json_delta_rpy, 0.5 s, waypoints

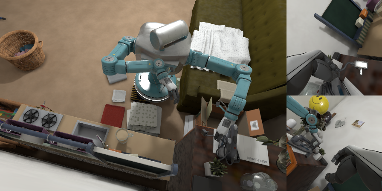R 557 136 924, 53 40 -75, 61 44 66, 40, tips 15 19 124, 21 74 125, 4 75 125. L 703 418 867, 35 12 -93, -88 39 -28, 0, tips 15 -39 124, 22 -50 126, 6 -50 126. Camera 1023 14 1798, -46 -6 -89, -23 97 5

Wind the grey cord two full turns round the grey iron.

{"right": {"position": {"x": -17.2, "y": -38.8, "z": 0.6}, "rotation": {"roll": -1.6, "pitch": 0.8, "yaw": -1.7}, "thumb": {"thumb_x": 0.3, "thumb_y": -0.2, "thumb_z": 0.1}, "index": {"index_x": 0.1, "index_y": 0.1, "index_z": -0.5}, "middle": {"middle_x": 0.1, "middle_y": 1.0, "middle_z": 0.2}}, "left": {"position": {"x": 0.0, "y": 0.4, "z": 0.3}, "rotation": {"roll": -0.1, "pitch": -0.2, "yaw": 0.1}, "thumb": {"thumb_x": 2.9, "thumb_y": -27.9, "thumb_z": -13.0}, "index": {"index_x": -3.1, "index_y": 21.1, "index_z": -10.0}, "middle": {"middle_x": -1.0, "middle_y": 10.5, "middle_z": -5.8}}}
